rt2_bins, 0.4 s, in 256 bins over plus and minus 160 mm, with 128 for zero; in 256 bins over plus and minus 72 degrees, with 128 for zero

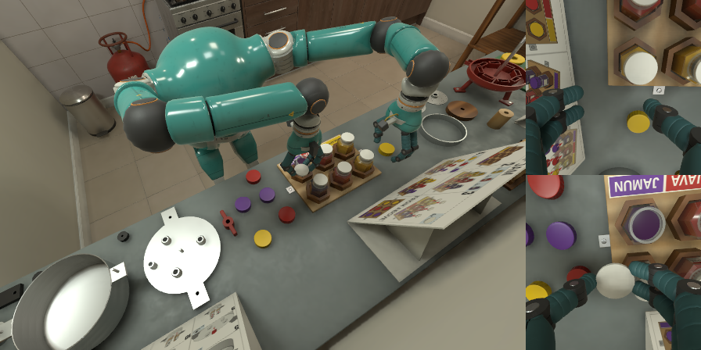R 459 77 929, 0 -1 -100, 3 100 -1, 33, tips 0 -25 145, 12 24 146, -12 26 147. L 530 327 933, 3 -1 -100, -100 5 -3, 61, tips 0 40 145, 12 -38 146, -12 -39 146. Base. Camera 767 -181 1464, -53 24 -82, 49 87 -6

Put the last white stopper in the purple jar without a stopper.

0 94 159 119 129 128 149 220 128 128 128 128 128 128 128 128 128 128 128 128 128 128 128 130 128 128 128 128 128 128 128 128 128 128 128 128
